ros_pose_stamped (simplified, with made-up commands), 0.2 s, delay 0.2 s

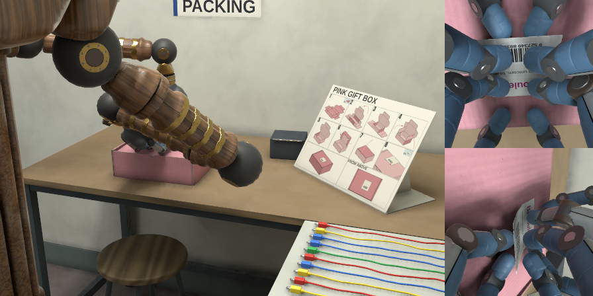R 670 -76 115, 81 -7 -59, 37 -72 59, 21, tips 0 -21 179, 20 0 179, 0 20 179, -21 0 179. L 748 -78 108, 6 0 -100, -68 73 -4, 35, tips 0 27 179, 28 0 179, 0 -27 179, -28 0 179. Base. Camera -758 -822 626, 89 33 -32, 34 -94 -1
right_pose: {position: {x: 0.6698, y: -0.0762, z: 0.1153}, orientation: {x: 0.832, y: 0.319, z: 0.409, w: 0.196}}
right_gripper: {position: 0.0212}
right_thumb: {thumb_x: 0.0000, thumb_y: -0.0206, thumb_z: 0.1789}
right_index: {index_x: 0.0204, index_y: 0.0001, index_z: 0.1790}
right_middle: {middle_x: 0.0001, middle_y: 0.0202, middle_z: 0.1788}
right_ring: {ring_x: -0.0209, ring_y: 0.0001, ring_z: 0.1786}
left_pose: {position: {x: 0.7478, y: -0.0781, z: 0.1080}, orientation: {x: -0.369, y: 0.929, z: -0.012, w: 0.026}}
left_gripper: {position: 0.0349}
left_thumb: {thumb_x: 0.0000, thumb_y: 0.0274, thumb_z: 0.1786}
left_index: {index_x: 0.0278, index_y: 0.0000, index_z: 0.1786}
left_middle: {middle_x: 0.0001, middle_y: -0.0271, middle_z: 0.1787}
left_ring: {ring_x: -0.0276, ring_y: 0.0000, ring_z: 0.1787}
base: {forward: 0.0000, left: 0.0000, turn_left: 0.000}

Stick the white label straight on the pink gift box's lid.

right_pose: {position: {x: 0.6534, y: -0.0773, z: 0.1151}, orientation: {x: 0.832, y: 0.320, z: 0.409, w: 0.195}}
right_gripper: {position: 0.0215}
right_thumb: {thumb_x: 0.0000, thumb_y: -0.0207, thumb_z: 0.1789}
right_index: {index_x: 0.0198, index_y: 0.0001, index_z: 0.1793}
right_middle: {middle_x: -0.0001, middle_y: 0.0196, middle_z: 0.1782}
right_ring: {ring_x: -0.0210, ring_y: 0.0001, ring_z: 0.1786}
left_pose: {position: {x: 0.7478, y: -0.0779, z: 0.1015}, orientation: {x: -0.369, y: 0.929, z: -0.014, w: 0.029}}
left_gripper: {position: 0.0405}
left_thumb: {thumb_x: 0.0000, thumb_y: 0.0324, thumb_z: 0.1816}
left_index: {index_x: 0.0314, index_y: -0.0015, index_z: 0.1800}
left_middle: {middle_x: 0.0001, middle_y: -0.0275, middle_z: 0.1789}
left_ring: {ring_x: -0.0273, ring_y: 0.0000, ring_z: 0.1789}
base: {forward: -0.0001, left: 0.0000, turn_left: 0.000}
